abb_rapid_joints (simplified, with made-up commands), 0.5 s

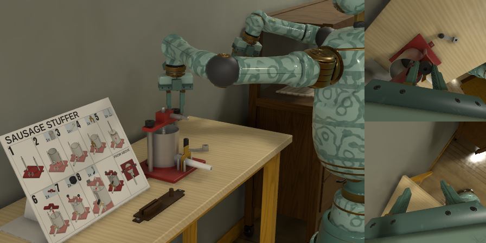R joints 94 16 -72 65 -142 104 42, 651 -94 208, 32 11 -94, -43 -87 -25, 71. L joints 110 74 -99 96 -123 113 -52, 455 454 179, 0 0 -100, -59 -81 0, 30. Torso joints 332. Base. Camera -858 1684 727, 69 -66 -31, -69 -72 0
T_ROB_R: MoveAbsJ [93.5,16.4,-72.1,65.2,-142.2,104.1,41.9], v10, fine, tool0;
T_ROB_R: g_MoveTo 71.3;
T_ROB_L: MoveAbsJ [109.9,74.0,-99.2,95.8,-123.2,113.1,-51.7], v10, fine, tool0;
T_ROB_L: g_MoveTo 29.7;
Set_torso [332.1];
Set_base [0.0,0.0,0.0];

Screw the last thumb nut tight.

T_ROB_R: MoveAbsJ [93.5,16.3,-72.1,65.0,-142.2,104.1,41.9], v10, fine, tool0;
T_ROB_L: MoveAbsJ [110.9,74.0,-100.4,95.5,-123.1,112.4,-73.8], v10, fine, tool0;
T_ROB_L: g_MoveTo 0.0;
Set_base [0.0,-0.1,0.0];
